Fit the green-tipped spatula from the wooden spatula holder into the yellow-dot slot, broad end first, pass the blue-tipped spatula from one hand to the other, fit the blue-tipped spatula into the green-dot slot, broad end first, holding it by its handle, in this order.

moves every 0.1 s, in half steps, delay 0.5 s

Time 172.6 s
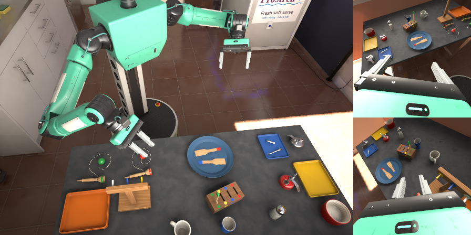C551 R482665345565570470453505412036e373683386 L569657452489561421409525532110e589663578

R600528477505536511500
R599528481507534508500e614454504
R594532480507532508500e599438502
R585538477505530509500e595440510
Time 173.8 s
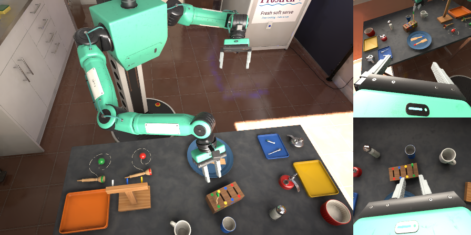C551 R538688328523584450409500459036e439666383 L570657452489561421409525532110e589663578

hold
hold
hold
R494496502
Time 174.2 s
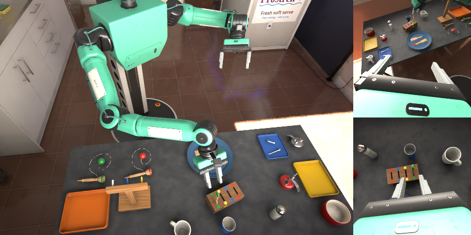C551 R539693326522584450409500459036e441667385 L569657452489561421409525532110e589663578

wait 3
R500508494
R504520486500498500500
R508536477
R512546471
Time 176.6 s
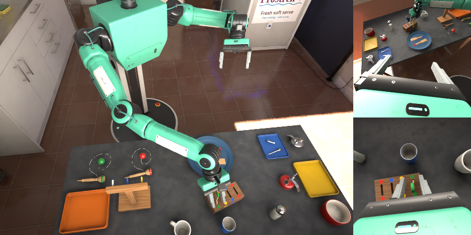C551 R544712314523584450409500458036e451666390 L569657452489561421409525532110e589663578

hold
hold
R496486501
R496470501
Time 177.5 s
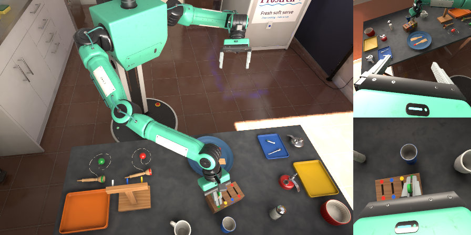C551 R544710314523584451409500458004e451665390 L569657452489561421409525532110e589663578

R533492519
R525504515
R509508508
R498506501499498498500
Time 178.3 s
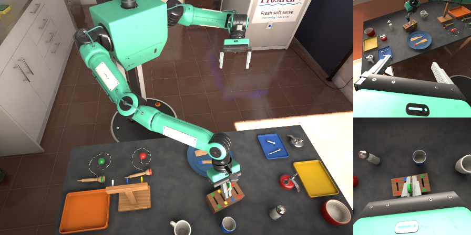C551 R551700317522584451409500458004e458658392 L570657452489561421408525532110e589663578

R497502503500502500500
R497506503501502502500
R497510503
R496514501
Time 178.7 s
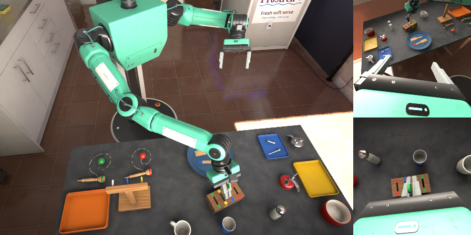C551 R551700317524584451410501457004e458658392 L569657452489561421409525532110e589663578

R494526502
R494534502
R496536501
R497530503
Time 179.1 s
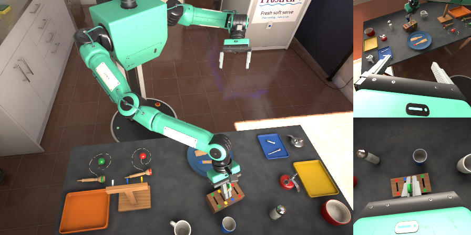C551 R551701317522584451409500458004e459658393 L569657452489561421409525532110e589663578

R497520503
R494512502
hold
hold
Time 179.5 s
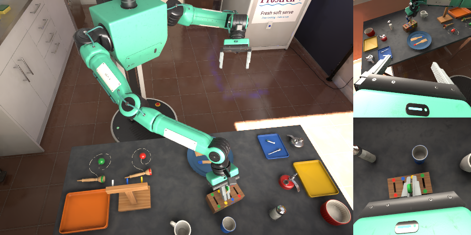C551 R551708317522584451409500458004e459660394 L569657452489561421409525532110e589663578

hold
hold
hold
R495498504
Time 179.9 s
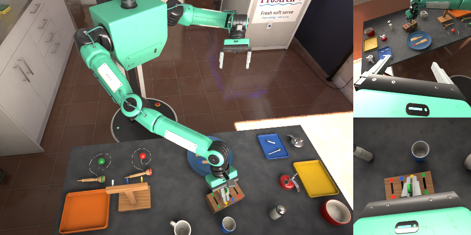C551 R551712317522584451409500458004e460662395 L570657452489561421409525532110e589663578

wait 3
R496498501500500500515 L496500493501494502460
R494496502 L494500481501488504460
R492488509 L491504463504480505460
R489474514 L490504451504472507460
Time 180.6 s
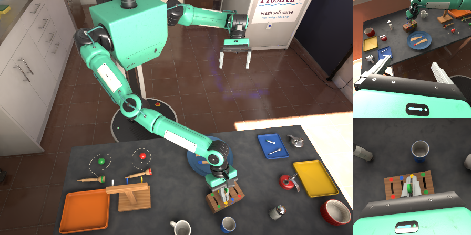C551 R551712318522584451409500458004e460662395 L570657452489561421409525532110e589663578

R487454525 L485506444504466507473
R479434535 L487506443502462508500
R473424541499500498500 L487506443503462510500
R470418540501500496500e457500475 L487506441505462509500
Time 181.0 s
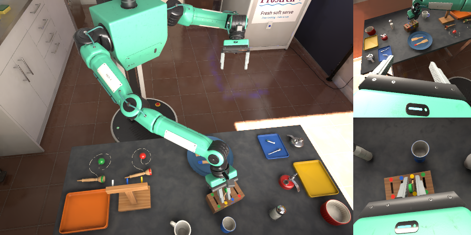C551 R551712318522584451409500458019e460662395 L569658450491561421407523528087e590664575

R462416532502498491500 L487506443505464509500
R451414525502494485500 L487506443505464509500
R439410520501492481500 L487508443505462509500
R436408517502492479500 L485506444505462509500
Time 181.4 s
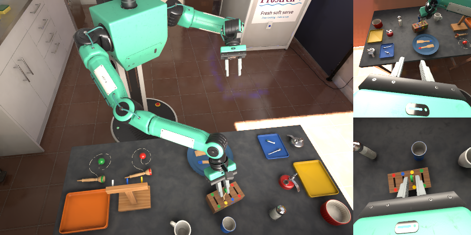C551 R549704322522584451409500458019e452663389 L568659439506563422402517506042e592667559

R436408517501492477500 L486508446505462509500
R438410516501492477500 L488506445505464509500
R437410519501492477500 L486508446505464509500e469486411
R437408519501492477500 L487506448503464510500e477464423
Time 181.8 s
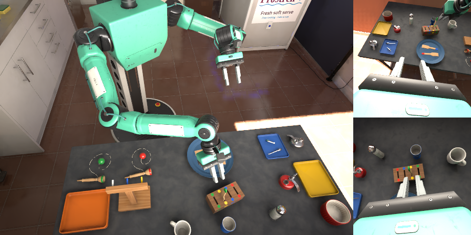C551 R541687330529583451410505456019e439664383 L566661427521566428402510480042e590669538

R436408517501492477500 L487506448502462508500e481444428
R439408518501492477500 L487506450504462507500e480436431
R437406519501492477500 L487508448505464509500e473436431
R437408519501492477500 L487506450503464512500e467438432
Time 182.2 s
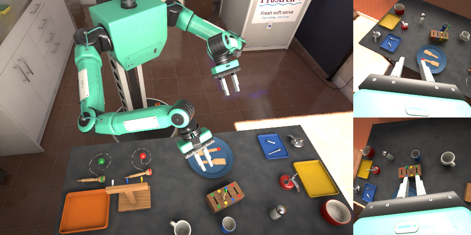C551 R527666333546576454416522451019e417664376 L563663413536571440412504452042e584668513

R439410518501492477500 L487506450503464510500e464434436
R445418518500492479500 L487506450503464510500e458438437
R458436514500494485500 L487508450503464510500e450452436
R472456510501496489500 L487512450503462510500e438474431
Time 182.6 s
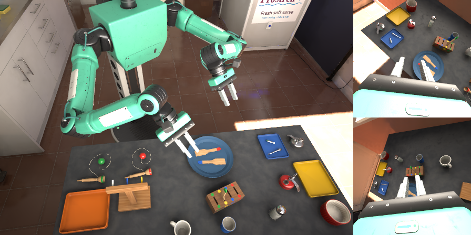C551 R515650337559569458422534447019e406663374 L561665402546574451427501432042e580659502

R488478508 L485520450503462510500
R497490505 L485526448503464512500
R501496504 L485528448503464512500
L485530450503464510500
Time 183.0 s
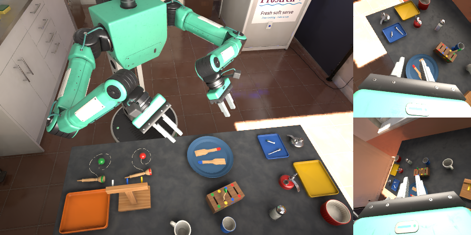C551 R503632340572558462432546443019e395661374 L558667391551579467447498415042e573645489

L484528453502466508500
L483526457502470508500
L487520469502476506500
L492514481501484504500
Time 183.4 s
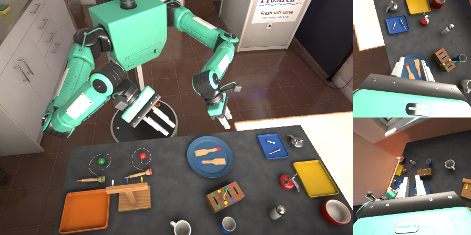C551 R499626341575555463435550442019e392660374 L555672378552584486476498403042e554642471

L498504494
L501500502498500501500
hold
hold
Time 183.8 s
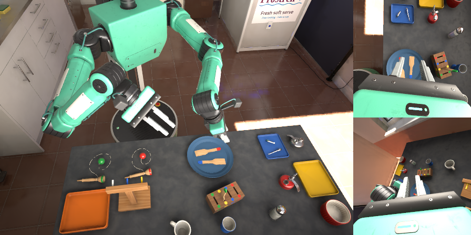C551 R499626341575555463435550442019e392660374 L553677368549587499498500400042e538640461

hold
hold
L498496507
R504498505 L497496509
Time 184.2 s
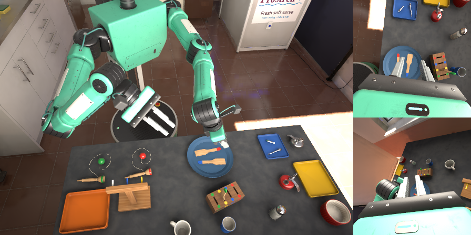C551 R499626341575555463435550442019e392660374 L551679365547588503505501400042e528638457

hold
hold
R499496502 L500498506
hold
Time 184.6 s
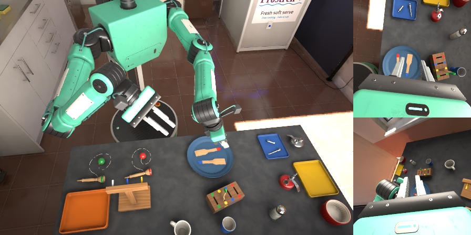C551 R499626341575555463435550442019e392660374 L552680365547588503505500400042e528638457

R499498502
R501506504e504514501 L500506506e488508495
R501520504e504528501 L500520506e488522495
R501536504e504542501 L499536504e488538495
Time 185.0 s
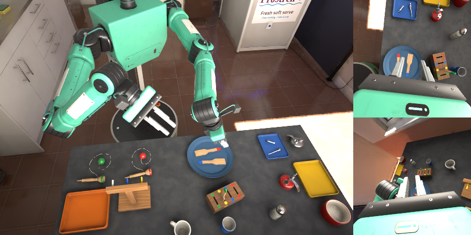C551 R499626341575555463435550442019e392660374 L551679366547588503505500400042e529639457

R501548502e501548502 L501548504e488546495
R501550504e497550503 L499552504e491546497
R499540504e498542501 L500542506e491540497
R499538504e502542499 L500538506e491540497
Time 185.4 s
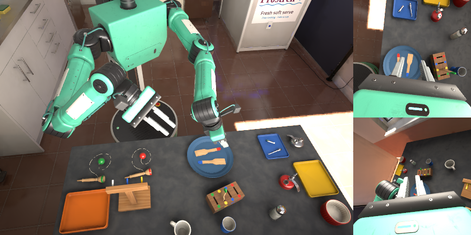C551 R499627341575555463435550442019e392661374 L551680366547588503505500400042e530639458

R499540504e502546499 L500540506e488544495
R501542504e504548501 L499544504e488546495
R501538502e504544501 L499540504e488542495
R501534504e502540499 L500534506e489536497
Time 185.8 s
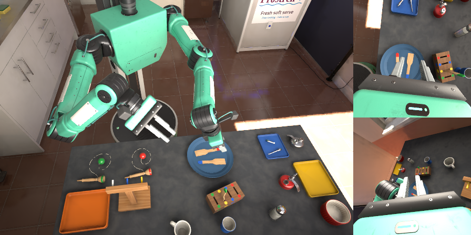C551 R499638341575555463435550442019e392672374 L551691366547588503505500400042e530650458

R501536504e502542499 L500536506e491540497
R501534504e504542499 L500534506e488540495
R501522502e508532498 L501522504e486528496
hold
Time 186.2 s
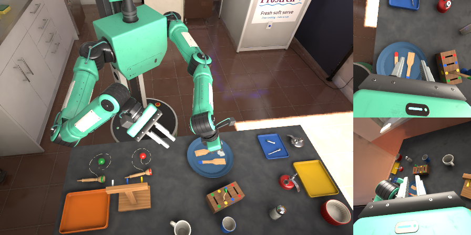C551 R499646341575555463435550442019e392679374 L551699366547588503505500400042e530657458

hold
L498498507
hold
hold
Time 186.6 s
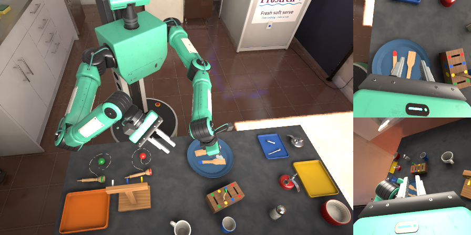C551 R499654341575555463435550442019e392687374 L551707366547588503505500400042e530666458

L507516502
R499498504 L511534503
L518554503
L520562504
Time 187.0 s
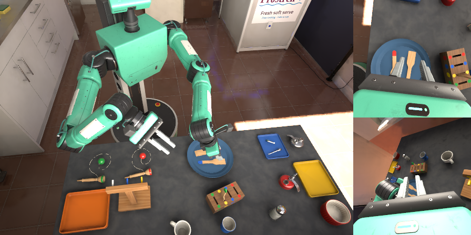C551 R499654341575555463435550442019e393689374 L551708366547588503505500400042e530667458

L516558506
L510544505
L504528505
L501516504
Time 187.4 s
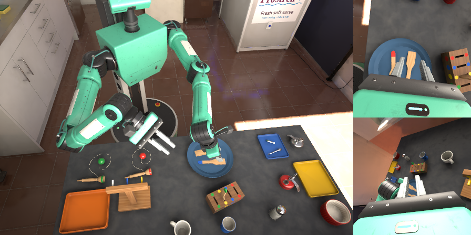C551 R499655341575555463435550442019e393689374 L552712366547588503505500400042e529669457

hold
hold
L499504504
hold
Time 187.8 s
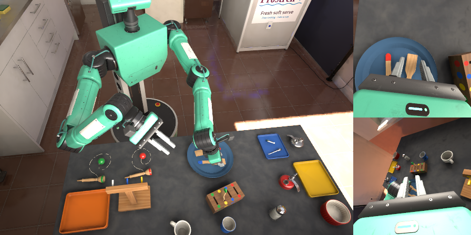C551 R499655341575555463435550442019e393689374 L556724366547588503505501400042e529675458

hold
L499502504
L499500504
L499498504
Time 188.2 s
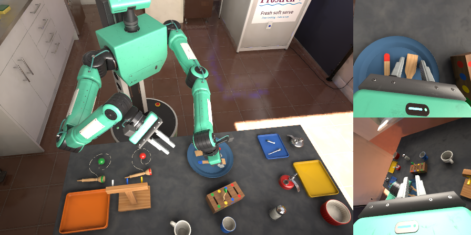C551 R499655341575555463435550442019e393689374 L556725366547588503505500400042e529676458

hold
hold
L500498506498500501460
L500498506498500501460
L499498504500500500466
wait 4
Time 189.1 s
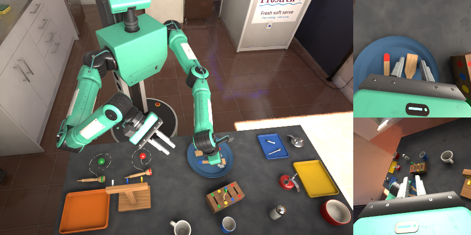C551 R499655341575555463435550442019e393689374 L556725365547588502505500400034e529676458

L500498506
R501498504500498500515 L500496506
R504498505 L500488506
R504498507 L500474506
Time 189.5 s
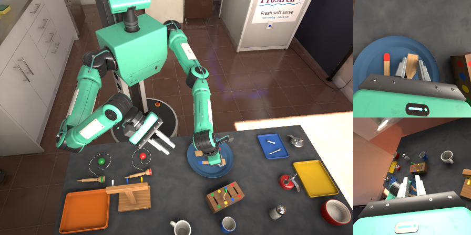C551 R499655341575555463435550442019e393689374 L556725365547588503505500400029e529676458

R508498512 L500454506497498503500
R511498517 L498438507495498506500
R516498520 L497438509491496513500
R516498520 L495448512487492520500
R516498520 L496454514485490527500
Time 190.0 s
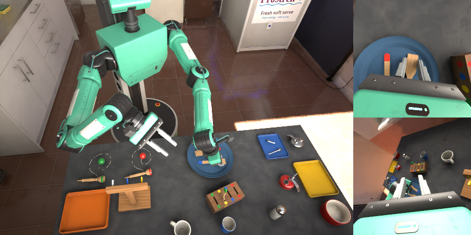C551 R499655341575555464436550442034e393689374 L556724366547588503505500400029e529675458

R519498523 L494456514484490530500
R526498532 L493458512482490530500
R538498545 L493458512480488531500
R554500561e525500499 L493460512480488531500e538514522
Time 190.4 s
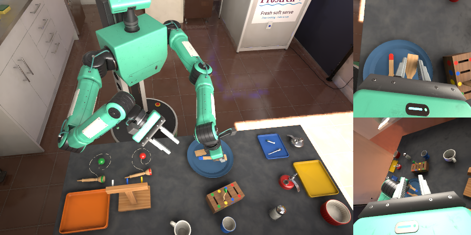C551 R501655344575555464436550442034e395689374 L555714366543590500507497400029e534670459

R565502572e564502504 L493458512482490530500
R571502577 L491456513482490530500
R571502579 L493458512482490530500
R563500573 L493456512480490531500
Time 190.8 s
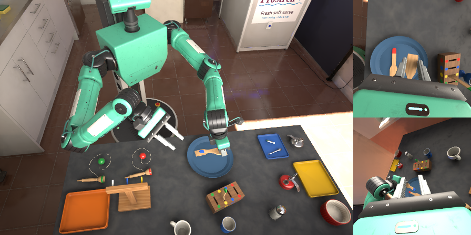C551 R506655348575555464436550442034e398689374 L554705368524597491516487402029e545669464

R554500561 L493454512480490531500
R535500542 L493454512482490530500
R519500523 L495454512482490530500
L495456510483490528500
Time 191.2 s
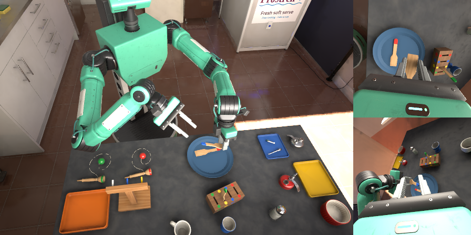C551 R518656362575555464436550442034e410689374 L553696370504598479527479406029e553672470

R501498504 L495460510485490525500
L494468508487494520500
L498480507491496513500
hold
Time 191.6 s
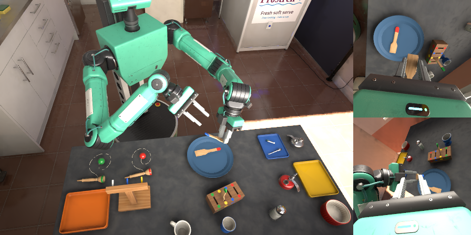C551 R530657374575555464436550442034e422688376 L552687372485593465540473412029e560675475

L499496502
hold
hold
hold
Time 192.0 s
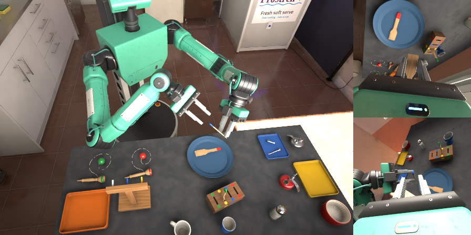C551 R531657375575555464436550442034e423688376 L551679374472584454551472418029e564679479

hold
L500498500
hold
hold
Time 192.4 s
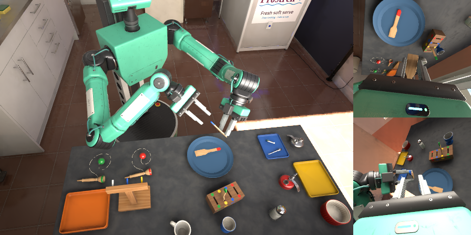C551 R531657375575555464436550442034e423688376 L551678374470583452552472419029e564680480

hold
R513506500498500499500
R528516496
R543528489498500501500
R549534483498500501500
R549534481
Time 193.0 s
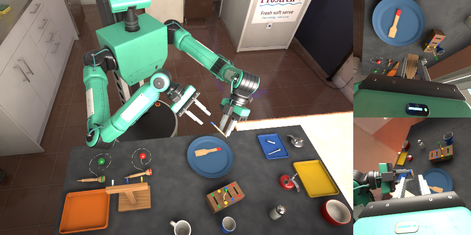C551 R531657375575555464436550442034e423688376 L551678374470583452552472419029e564680479

R542530481
R530520489
R519512492
hold
